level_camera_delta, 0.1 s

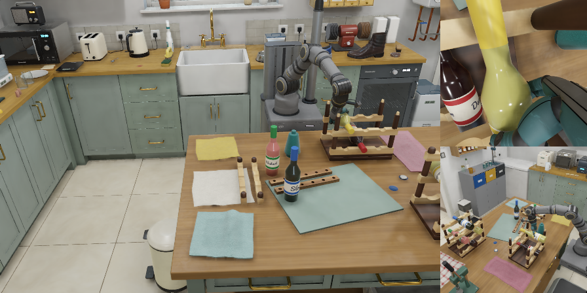R 534 745 1491, 61 54 58, -65 76 -2, 49, tips 13 10 104, 20 70 105, 5 72 105. Base. Camera 908, -2 51 86, 100 4 0

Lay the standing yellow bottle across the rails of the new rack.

R500504500500500500485t501536489i498482497m500480495 B500500500
